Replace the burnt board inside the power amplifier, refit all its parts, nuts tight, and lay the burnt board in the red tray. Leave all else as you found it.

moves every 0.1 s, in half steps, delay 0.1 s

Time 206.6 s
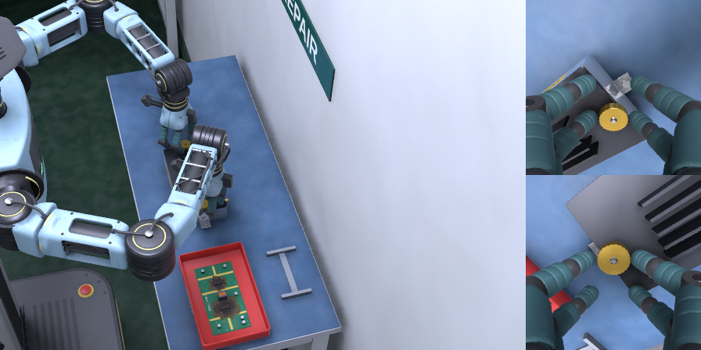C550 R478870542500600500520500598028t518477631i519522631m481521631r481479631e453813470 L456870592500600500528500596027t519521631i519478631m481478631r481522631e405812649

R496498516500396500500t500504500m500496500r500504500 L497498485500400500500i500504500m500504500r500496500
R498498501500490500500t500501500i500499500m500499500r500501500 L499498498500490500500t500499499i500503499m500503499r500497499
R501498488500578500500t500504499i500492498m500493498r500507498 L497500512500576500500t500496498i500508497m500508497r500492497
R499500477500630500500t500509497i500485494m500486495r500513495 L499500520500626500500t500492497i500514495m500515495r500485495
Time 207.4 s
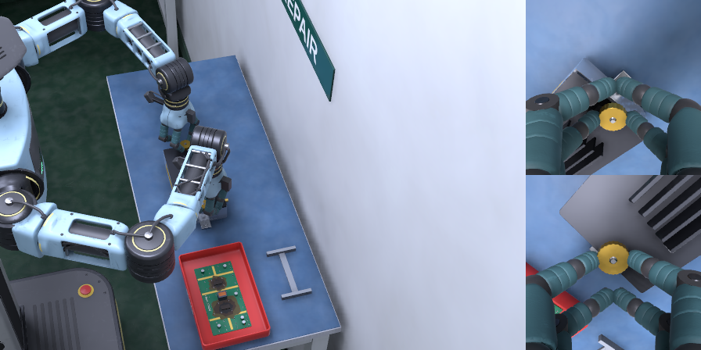C550 R478870541500600500554500584020t518482630i519518631m481506626r481494626e452813469 L457870593500600500559500580000t519509627i519495625m481481630r481518630e404812649

R477498486500658500500e496500485 L518498511500652500500t500505502i500493503m500508497r500492497
R474498490500658500500t501512496e497500489 L521498507500652498500t500508504i500488506m500502501r500498501
R472498495500658500500e498500493 L522498501500654498500m500503501
R473500500500658500500i500480492m500494497r500506497e500502498 L521500497500654498500
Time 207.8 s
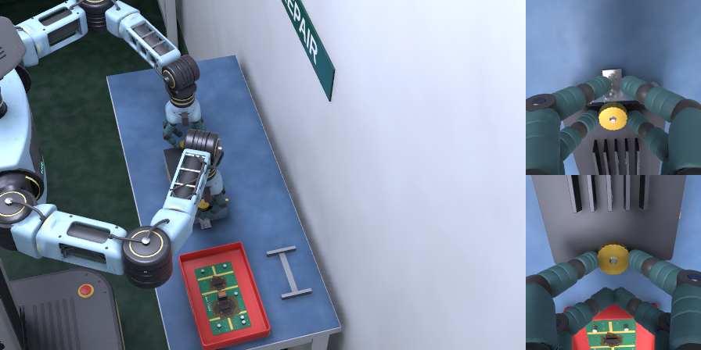C550 R474870539500600500599500512021t517482631i519519631m481506627r481494627e451813465 L460870595500600500600501508011t519515630i519488629m481480631r481520631e405812648

R473498510500658500500e501502504 L520500493500652498500m500505500r500496500
R477500519500658500500t501511496i500483493m500496498r500504498e503502511 L519500490500652498500m500505499
R481500520500658502500t501510497i499483494r500504499e504500515 L515500487500652498500i500499500m500506499r500495499
R485500521502658500500m500497499r500503499e506500518 L511498480500652500500m500507498
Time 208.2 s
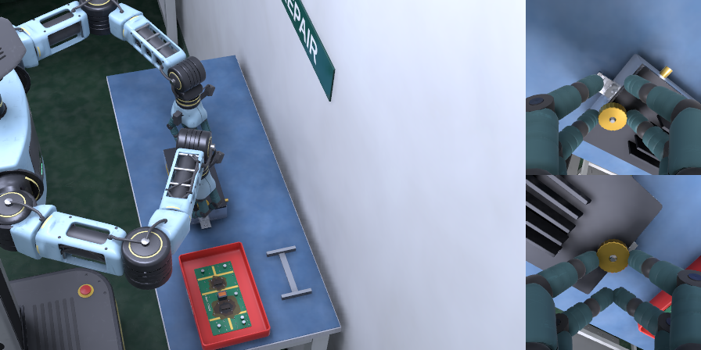C550 R470870539500600500573500431021t518482630i519519631m481506627r481494627e451813465 L464870594500600500571500430017t519517631i519484631m481480632r481519632e407812646

R493498521502632500500m500496498r500504498 L507500481500626500500m500507498r500495499
R495500513500584500500t501509497i499487495m500499499r500501499 L503500488500582500500r500494498
R495498505500540500500i499487495 Lm500509497r500493498
Ri499485495
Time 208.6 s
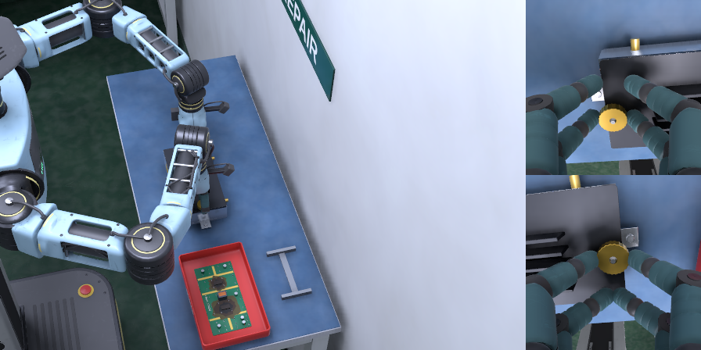C550 R469870542500600500515500401022t518481631i519519631m481507627r481493627e452813468 L465870591500600500514500401018t519517631i519483631m481480632r481520632e409812643

Rt500511496i499482493m500496498r500504498 Lm500509497r500492497
R500500500t500512496i499481493m500494498r500506498 Lm500509497
Rt500509497i499485495m500496498r500505498 Lt500506500i500494500m500504497r500497497
R502498500t500503500i500495499m500499500r500501500 L498498500t500509500i500491500m500500497r500501498
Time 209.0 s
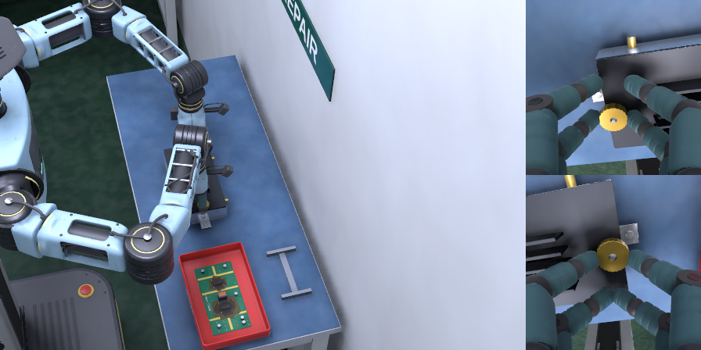C550 R468870543500600500511500401021t518481631i519519631m481506627r481494627e452813468 L465870591500600500511500401018t519517631i519483631m481481632r481520632e409812643

R504496499500494500500t500499500i500501500m500502500r500498500 L500496500m500499497r500502498
R506496493500462500500t500497500i500503500m500504500r500496500 Lm500498498r500502498
R505498487500424500500t501495499i500505499m500505500r500494500 L498496500m500498499r500503499
R506498483500394500500t501493499i500506499m500513502r500488502 L486498497m500497501r500503501
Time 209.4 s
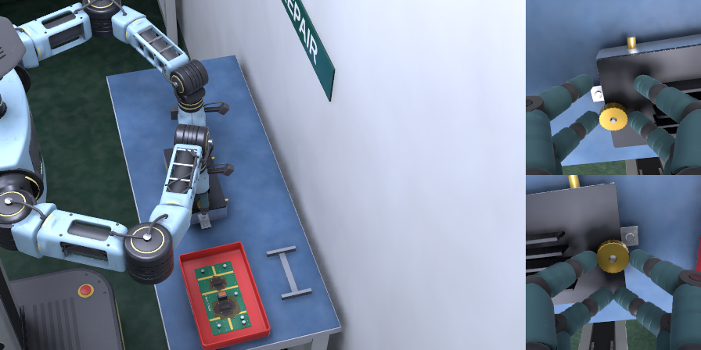C550 R469870542500600500521500402027t518479631i519521631m481509627r481491627e452813468 L465870591500600500511500401035t519525631i519475631m481479629r481522630e409812643

R508498483500382500500t500496500i500504500m500513503r500487503e497500487 L474498496m500496502r500503502
R510498486500380498500m500512503r500489503e498496491 L464498495
R513498487500378498500r500493502e498496493 L460500494
R515500489500378500500t500501500m500504501r500496501e499498496 L458500494
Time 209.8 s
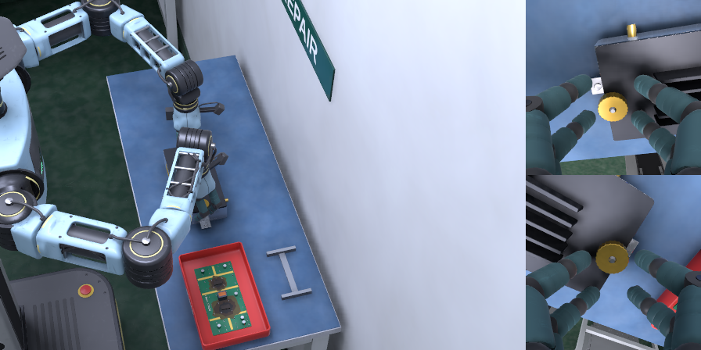C550 R471870540500600500576500435036t518474631i519526631m481522630r481478630e452813466 L462870590500600500511500401035t519525631i519474631m481475631r481525631e408812645

R516500492500384500500t500505500i500494500m500496501r500504501 L462500495t500494500i500507500m500506500r500494500
R511500497500416500500t500511501i500488500m500489501r500511501 L472500497t500488500i500513500m500512500r500488500
R504500499t500511500i500488500 Lt500493500i500507500m500506500r500494500
R500500500t500502499i500495498m500496498r500504498 L492502500t500493498i500511496m500511497r500488496
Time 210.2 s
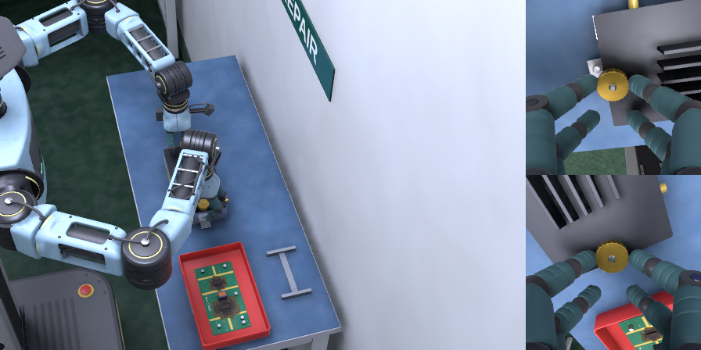C550 R473870538500600500599500484026t518479631i519521631m481520631r481480631e451813465 L457870590500600500511500401025t519520631i519479632m481479631r481521631e406812647

R498502500500498500500t500511494i500482492m500485492r500515492 L496502499500504500500t500484492i500526487m500522489r500477488
R498502500500504500500t500521489i500468482m500473483r500527483 Lt500475487i500538477m500533480r500466479
R496500499500508500500t500525487i500464478m500470480r500530480 L496500501500508500500t500475487i500538477m500527482
R494498501500522500500t500524488m500478485r500522485 L497498503500522500500t500474487i500539476m500524484r500477485
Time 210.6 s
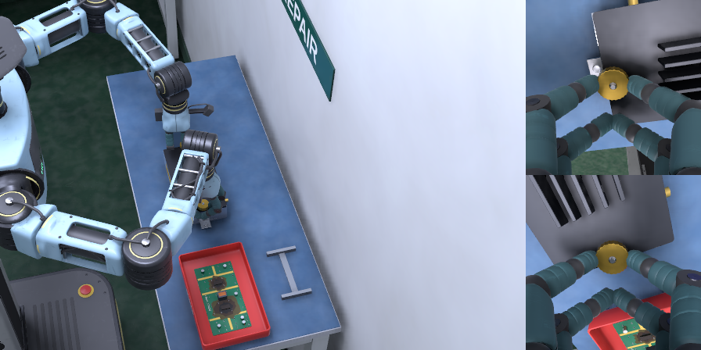C550 R473870538500600500599500490020t519481630i519518630m481505626r481495626e451813465 L456870590500600500510500400020t519518630i519482631m481494626r481504625e406812648

R492498500500538500500t500525488i500463477m500477485r500523485 L497498505500538500500
R489498502500550500500 L498498508500550500500
R489498502500556500500 L498498510500556500500
R489498503500558500500 L500498510500558500500
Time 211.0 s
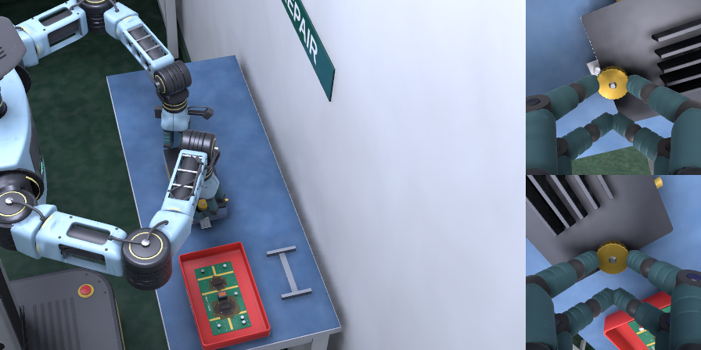C550 R472870539500600500595500470019t518482629i519517630m481505626r481495626e451813465 L456870591500600500489500401019t519517630i519482631m481495626r481504626e405812648

R491498504500556500500e503496505 L500498508500556500500
R493498502500540500500 L501498506500540500500
hold
R496498501500510500500
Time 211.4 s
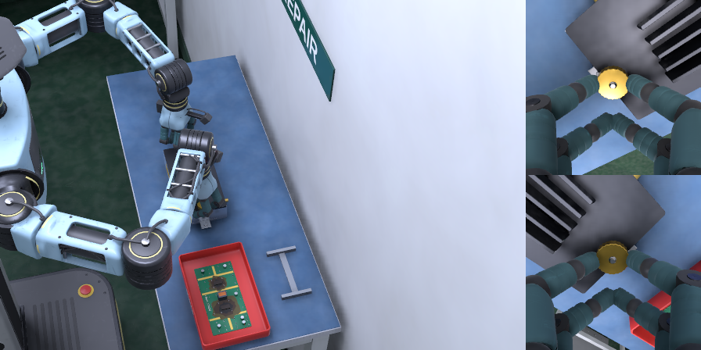C550 R471870539500600500584500445019t517482629i519517630m481505626r481495626e451813465 L456870592500600500463500407019t520517630i519482631m481495626r481504626e405812649

L498498501500504500500
hold
R498498500
hold
L498498501500508500500
L500498502500518500500
